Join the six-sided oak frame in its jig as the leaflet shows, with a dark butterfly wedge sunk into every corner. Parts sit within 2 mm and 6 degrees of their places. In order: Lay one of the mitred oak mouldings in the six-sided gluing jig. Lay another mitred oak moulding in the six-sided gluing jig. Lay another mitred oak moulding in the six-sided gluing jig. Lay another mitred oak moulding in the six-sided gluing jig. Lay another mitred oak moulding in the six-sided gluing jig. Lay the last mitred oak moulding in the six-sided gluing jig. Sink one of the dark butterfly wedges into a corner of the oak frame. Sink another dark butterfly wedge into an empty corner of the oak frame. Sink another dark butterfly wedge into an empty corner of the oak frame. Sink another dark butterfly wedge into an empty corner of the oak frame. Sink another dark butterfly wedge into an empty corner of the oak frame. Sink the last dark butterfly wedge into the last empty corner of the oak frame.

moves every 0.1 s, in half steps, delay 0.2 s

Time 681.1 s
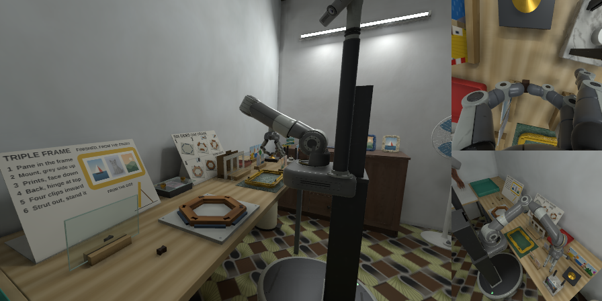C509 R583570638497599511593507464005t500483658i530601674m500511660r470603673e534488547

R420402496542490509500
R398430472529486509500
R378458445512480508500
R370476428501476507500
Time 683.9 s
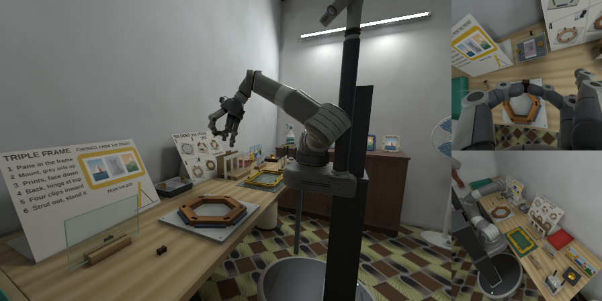C509 R488524481442581499558542570005t500483658i530600674m500511660r470603673e576512408

R481582390496484485500e498608499
R480588387498486481500e499600506
R480592387498486475500e501582507
R480592391500488471500e495558511
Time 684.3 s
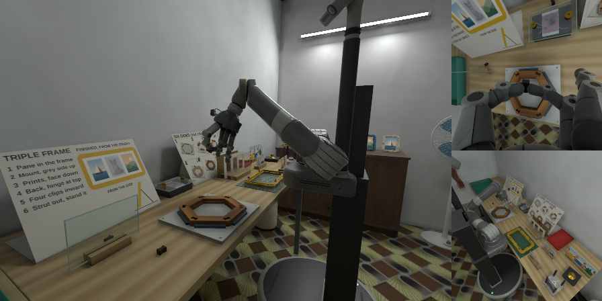C509 R484540456449586490552539576005t500483658i530600674m500511660r470603673e575538406

R480590402504490469500e500528504
R482582412507492470500e500500500
R483570423509492471500e496484498
R485562433508494473500e487478500
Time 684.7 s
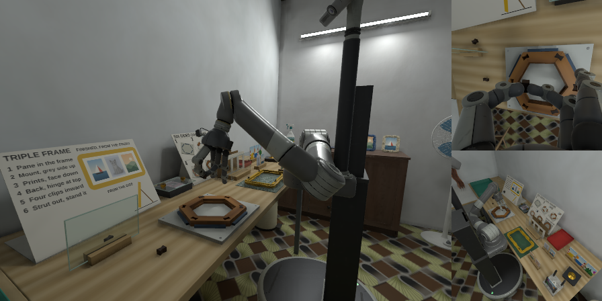C509 R480559432468594489552527581005t500483658i530600674m500511660r470603673e575552407

R484554444509496476500
R486544454508496479500e478482505
R489532466508496484500e483474503
R494522475505496489500e486478502
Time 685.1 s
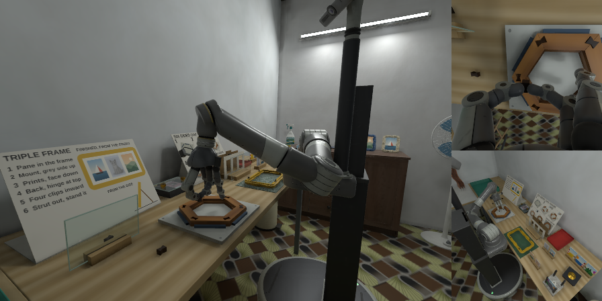C509 R477573417489599495552510585005t500483658i530600674m500511660r470603673e573548407

R498512486503498495500
R499504497
R499500502
hold
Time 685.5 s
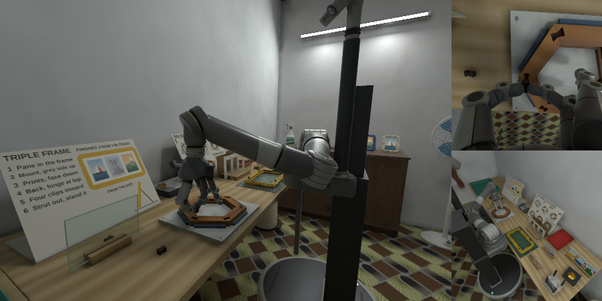C509 R476578411498600500550501586005t500483658i530600674m500511660r470603673e569544408

hold
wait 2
R499500502
hold
hold
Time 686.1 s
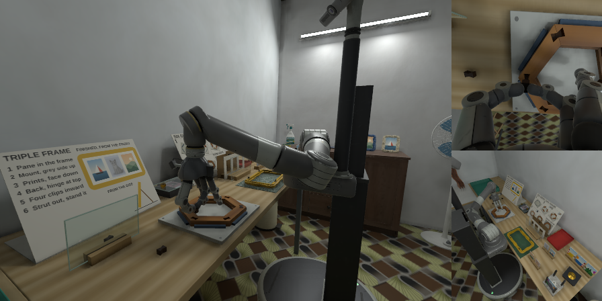C509 R476578411498600499551502586005t500483658i530600674m500511660r470603673e569544408

hold
R499502502
R499506502
R499508502
R499510502
R499510502
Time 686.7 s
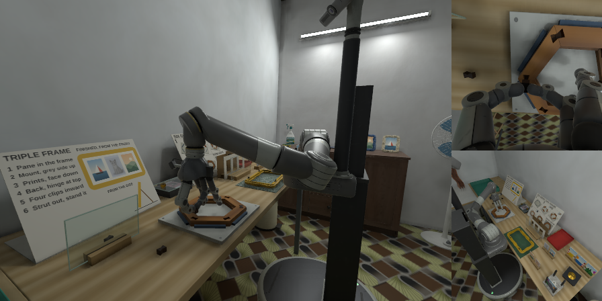C509 R475579411498600499551502586005t500483658i530600674m500511660r470603673e569544408

R500510500
R502510501
R502510501
R500508500
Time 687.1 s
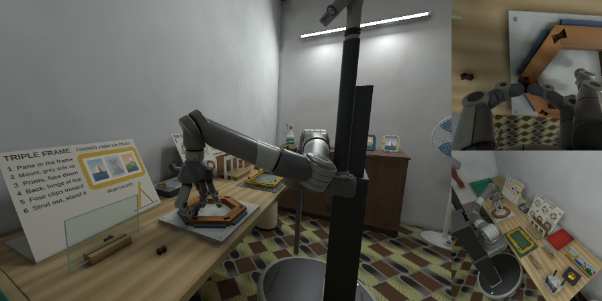C509 R475581411498600499551502586005t500483658i530600674m500511660r470603673e569546408

R500508500
R500506500
R500506500
R500506500
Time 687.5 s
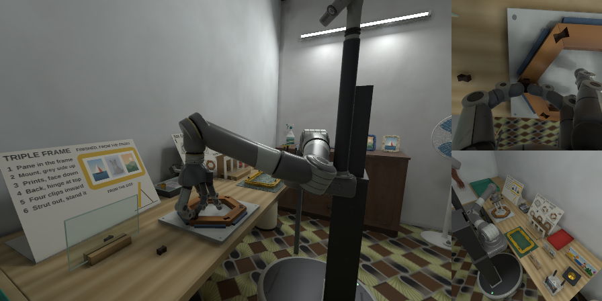C509 R475583411498600499551502586005t500483658i530600674m500511660r470603673e569548409

R499508502
R500506500
hold
R502500501
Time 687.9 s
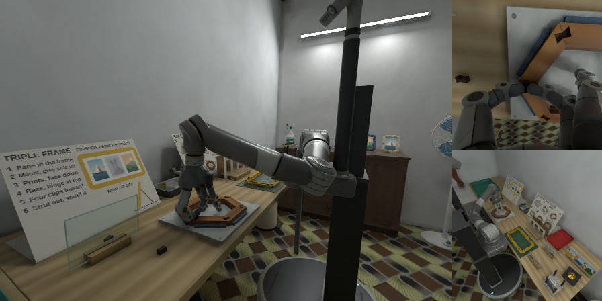C509 R475585411498600499551502586005t500483658i530600674m500511660r470603673e569549409

hold
hold
R500500500t500503498m500495497r500503498
Rt500501500m500499500r500501500
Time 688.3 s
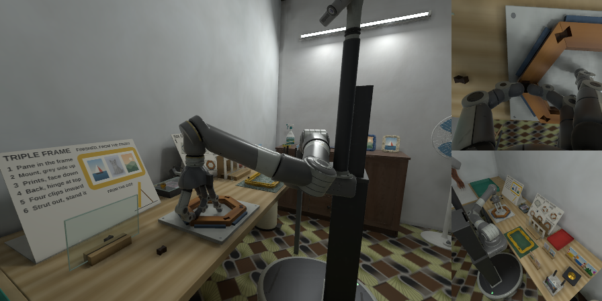C509 R475585411498600499551502586005t500483658i530600674m500511660r470603673e569550409

Rt500498500m500502500
Rt500497500m500503500
Rt500496500m500504500
Rt500498500i500502499m500504500
Ri500504497m500504500r500503498
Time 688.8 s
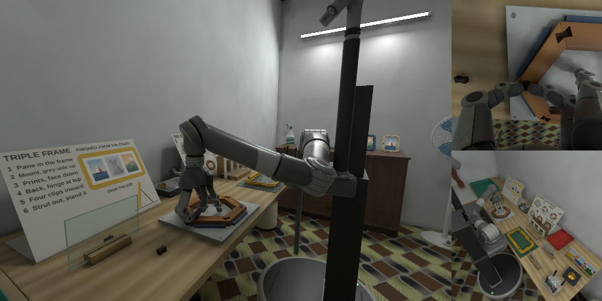C509 R475585411498600499551502586009t500481658i530600674m500513660r470603673e569550409

hold
Rt500499500i500510494m500503500r500510494
R500498500i500514491r500513491
R500494500i500515489r500513491
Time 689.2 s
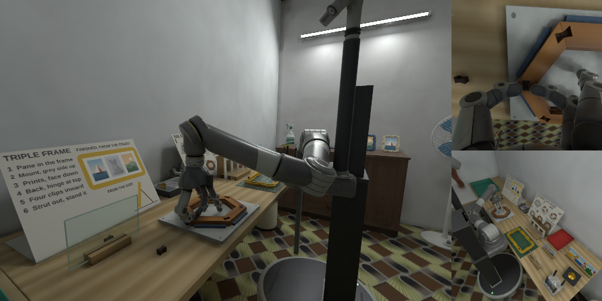C509 R475585411498600499551502586014t500480658i530604672m500517660r470606671e569550409

R500490500i500512491r500511491
R500488500i500508493
R497488496i500505496
R495492491r500505496
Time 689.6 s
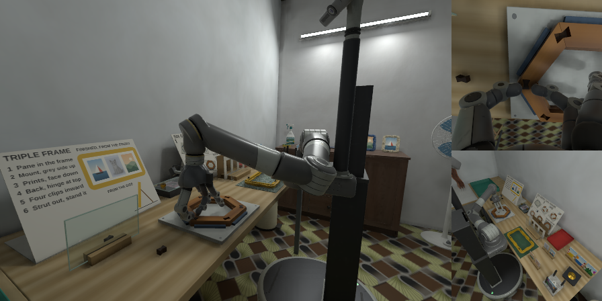C509 R475584411498600499551502586016t500479658i530621660m500518660r470619662e569549409

R493496488
R493500488
R493504490r500502498
R496510494
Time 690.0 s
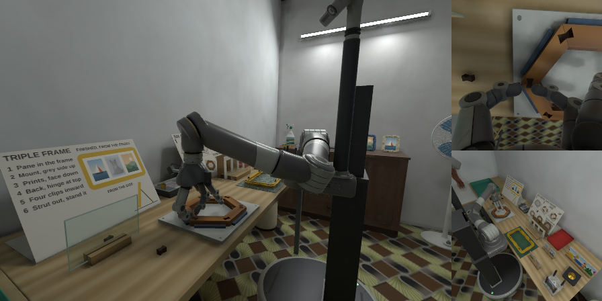C509 R474582409498600499551501586016t500479658i530625657m500518660r470623658e568547409

R499512497
R500510500
R502510501
R502508501
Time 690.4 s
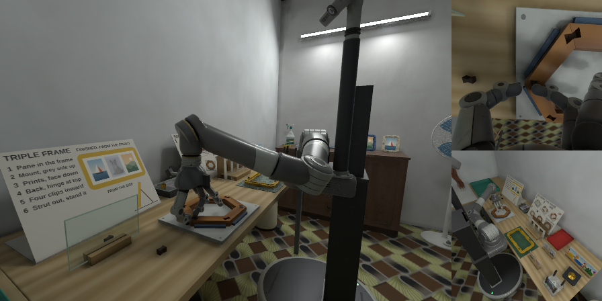C509 R473585408498600499550501586016t500479658i530625657m500518660r470625657e567549410

R500506500
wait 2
R500502500m500502502
R500490500e496494503
R500474500m500502503e496478503
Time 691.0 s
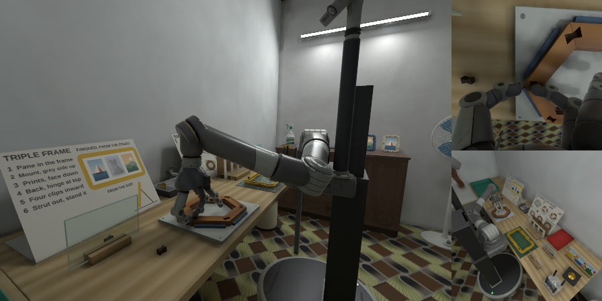C509 R473585408498600499551502586016t500479658i530625657m500518659r470625657e568550410

R500458500m500500501e499460502
R502448501m500499500e498450499
R500444500m500499499e499444497
R499456502e498454499
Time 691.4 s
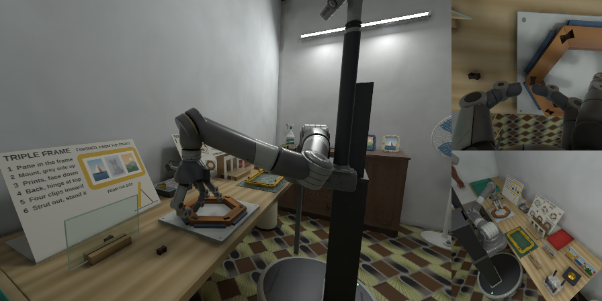C509 R473578408498600499551502586017t500479658i530624657m500519661r470625657e567545410

R500460500e500460500
R500460500e500460500
R502460501e500460500
R502460501e500460500
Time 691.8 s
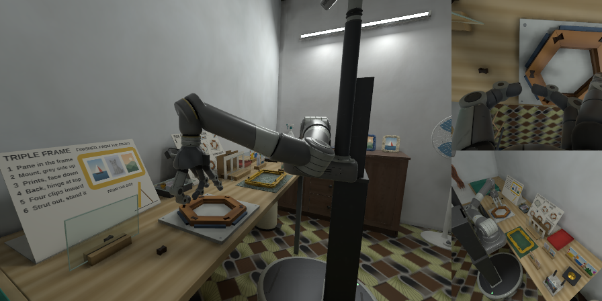C509 R473568408498600499551502586016t500479658i530624657m500519660r470625657e567534410

R500462500e499462502
R500470500e499470502
R499484502
hold
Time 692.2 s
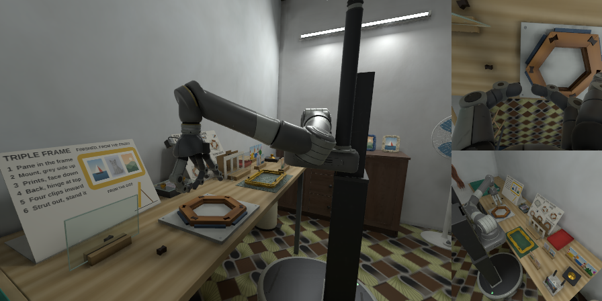C509 R473559408498600499550502586016t500479658i530624657m500518660r470625657e567525410

hold
hold
hold
hold
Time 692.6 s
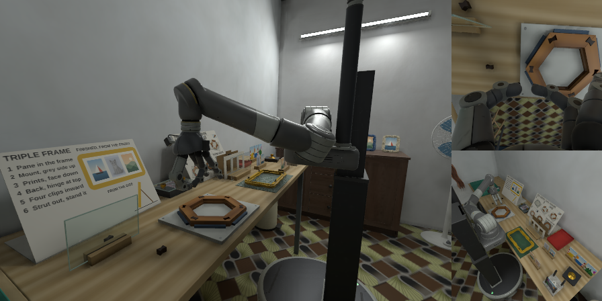C509 R473559408498600499551502586016t500479658i530624657m500518660r470625657e567523410

Re504482495
Re511462490
Re515450487
R503500499500500500500e519446487
Re516444490
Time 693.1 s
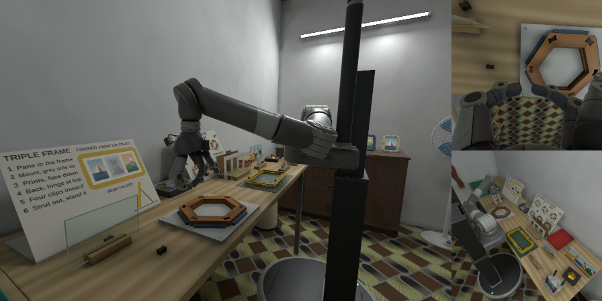C509 R473558408498600499551502586016t500479658i530624657m500518660r470625657e568519409

Re513442491
R500498500e511438496
Re512434499
Re508436502
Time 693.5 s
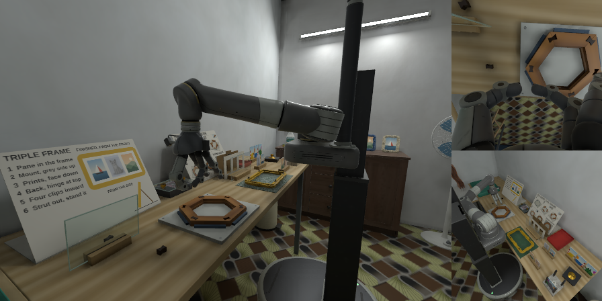C509 R473559408499600499551502586016t500479658i530624657m500518660r470625657e571507407

Re506434505
Re505436509
Re501438512
Re499436515
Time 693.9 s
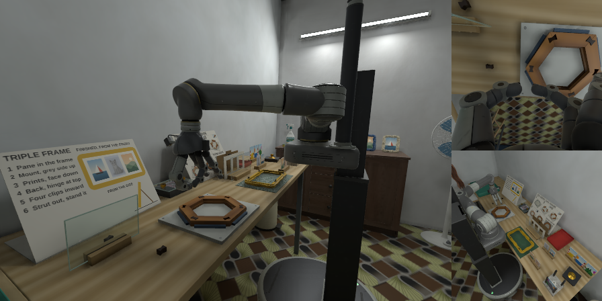C509 R473559408499600499551502586016t500479658i530624657m500518660r470625657e573492407

Re498436519
R499498502e493438523
Re490440526
Re489442528
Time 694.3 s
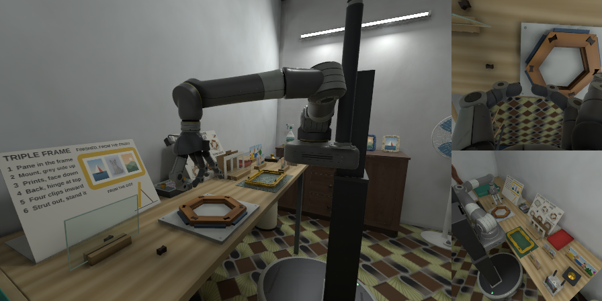C509 R473559408499600499550502586016t500479658i530624657m500518660r470625657e572478411

Re488446530
Re486450531
Re485452533
Re483454536
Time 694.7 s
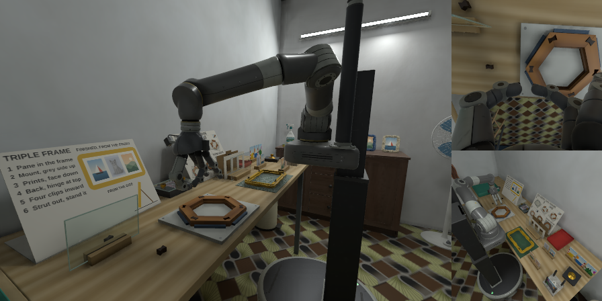C509 R473559408498600499551502586016t500479658i530624657m500518660r470625657e570465417

Re480458537
Re480462537
Re480464537
Re478468538
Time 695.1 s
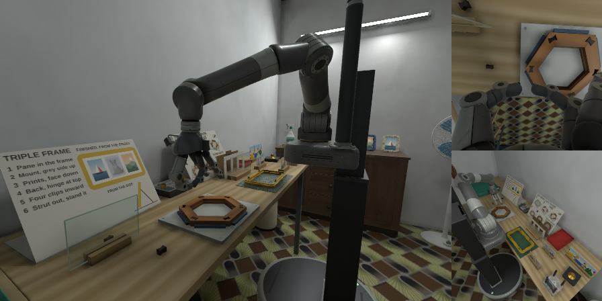C509 R473559408498600499550502586016t500479658i530624657m500518660r470625657e566455425

Re477470540
Re477474540
Re478478538
Re478480538
